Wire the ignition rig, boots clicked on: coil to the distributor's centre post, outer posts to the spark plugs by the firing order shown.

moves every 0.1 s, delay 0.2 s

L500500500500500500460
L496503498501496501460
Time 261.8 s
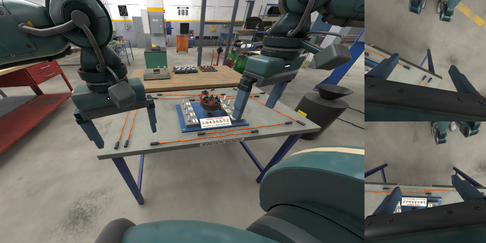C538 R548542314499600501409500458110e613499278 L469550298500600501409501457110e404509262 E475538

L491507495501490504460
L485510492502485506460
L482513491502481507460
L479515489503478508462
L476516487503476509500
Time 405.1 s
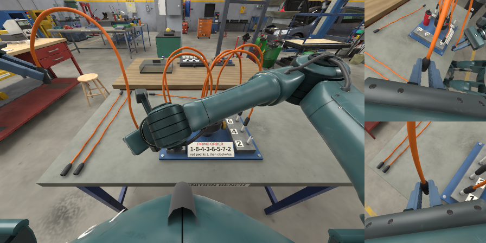C543 R470571309449570550569499572015e569524307 L409530328574561529537499407015e368531246 E500543

R550485526502503502500e560496472 L539510504501501498500
R553485530502503502500e564501465 L539510504501502498500
R561484530503502502500e565506454 L540510505501502498500
R567485526503502502500e562507444 L539510505501502498500
R575486520503503503500e559513432 L540511504
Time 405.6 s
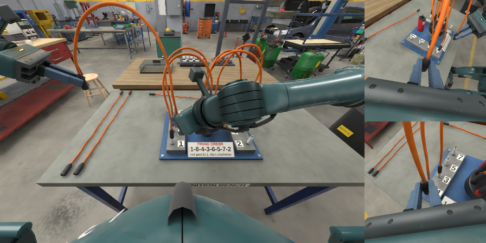C543 R499561320449565556573499568015e602523294 L431536331577558527534499406015e369531249 E500543

R578487513503503503500e550515425 L540510505501501498500
R573491505503503502500 L538510508501501498500
R563495500503503502500 L534510512501502498500
R543500501502502502500 L530510521
R523503506502502502500 L525509531501501498500
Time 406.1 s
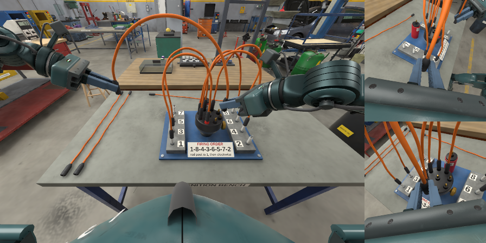C543 R538554329448559562576499565015e631530258 L452542334580555526531500405015e371530258 E500543

R503507512503503502500 L520509542501501498500
R488510516503503503500 L516509550501501498500
R478510518503503503500 L515509553501501499500e532500542
R475509518502503502500 L517508552501501499500
R478508516502502502500 L525507545
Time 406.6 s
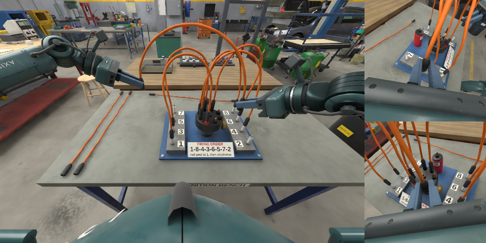C543 R548557333449554567579500561015e634534249 L465547353583551523528499404015e382531277 E500543

R483507515 L534507536501500499500
R488505512501501501500 L544506526
R491504511 L552506517
R494503509 L557507511
R495503508e496497508 L558507508e538497517
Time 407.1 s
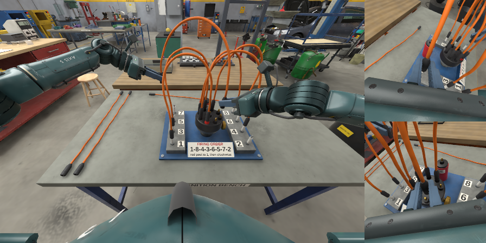C543 R537561341450550570581500558015e629534263 L481551375584550522526499403015e402532296 E500543

R495503507 L554507506501500500500
R495503507 L550507505
R496504508 L543510505
R495504508 L538511504
R495504508 L532510503
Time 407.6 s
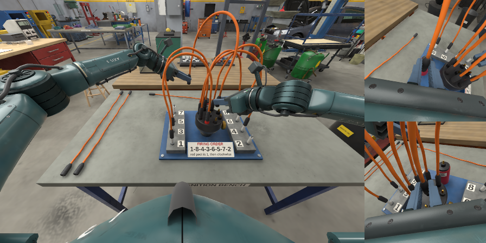C543 R534563346450550570581500558015e626534269 L511555380584550522526500403015e424532306 E500543

R496503507 L527509502
R496503506 L522508502
R497502505 L518507502
L510503502
hold
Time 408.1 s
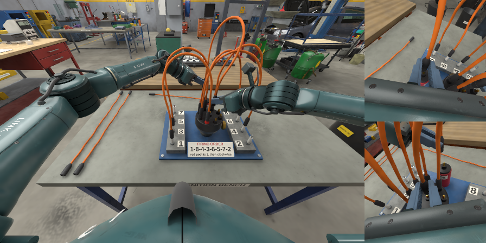C543 R532565350450550570581500558015e624535273 L528561382584549522526499403015e439535308 E500543

R500500500
hold
hold
hold
hold
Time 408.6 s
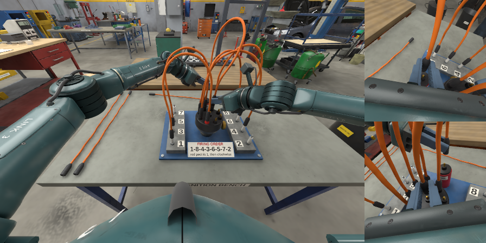C543 R531565350450550570581500558015e624535273 L531561382584549522526500403015e442536308 E500543

R500501500 L500501499
R498503499500500499500 L500504498
R497506498499500498500 L500508496
R496510498499500498500 L500511495
R497512499499500498500 L500512496500500499500
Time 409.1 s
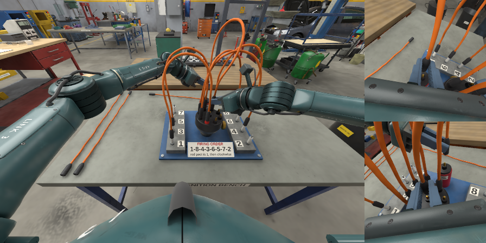C543 R531566350450550570581500558015e623535274 L531562382584549523526500403015e441536308 E500543

R498511499 L500512498
R499509500 L500510499
R500505500 L500506499
hold
hold
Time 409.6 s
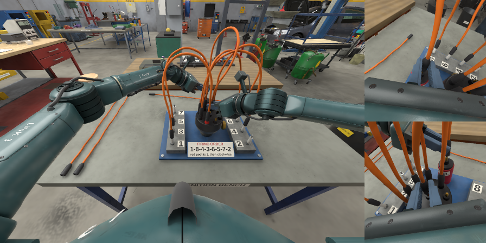C543 R530571350451553570581499558015e622537275 L531568380584549523526499403015e439540308 E500543

L500500500
R500500500
R500502500 L500502500
R500505500 L500504500
R500506500 L501506501
R500507500 L501507500
R500512501 L500512500500500501500
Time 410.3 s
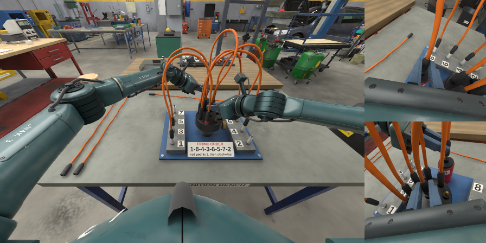C543 R530573350451553570581498558015e622538275 L531570380584549523526499404015e439540308 E500543

R500519501498500499500e498502503 L500519500499500503500
R500524502496500498500e496504505 L501523500499500504500
R500527502495500497500e495507506 L501526500498501505500
R500529502e495506506 L501528500
R500526502494500498500 L501526500
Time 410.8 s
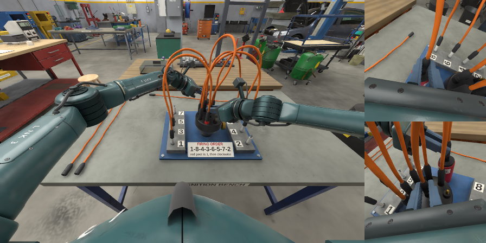C542 R530576351451551570581497558015e622540277 L531573382584549524527501404015e440543310 E500543

R500527502 L501526500497501505500
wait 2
R500529503493501497500 L501528500497501506500
hold
R500522502494500498500 L501521500497501504500
R500514502495500499500 L501512500498501503500
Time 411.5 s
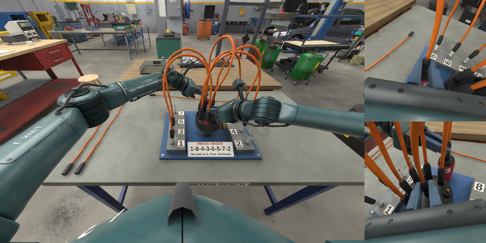C542 R530576351451551571581497558015e622540277 L531574382584549524527501404015e441544310 E500543

R500506502496500500500 L501504500498501502500
R500499501498500500500 L500497500499501500500
R500497501 L500496500
L500495500
hold
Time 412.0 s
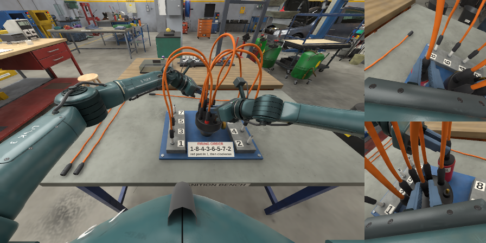C543 R530576349451552570581499558015e622539275 L531573380584549523526500403015e440542308 E500543

hold
R500497501501500500510 L500495500500500499510
R500497501501500500509 L500495500500500499509
hold
L499505499
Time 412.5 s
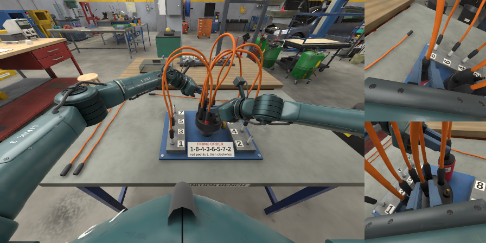C543 R530575350451553569581499559020e622539275 L531573380584550522526499403015e440542308 E500543

R501501499 L498504499
R504496494 L492498498
R508492488500500500516 L484493497500500500516
R512489482 L475490495
R515488480 L467488494e466488495
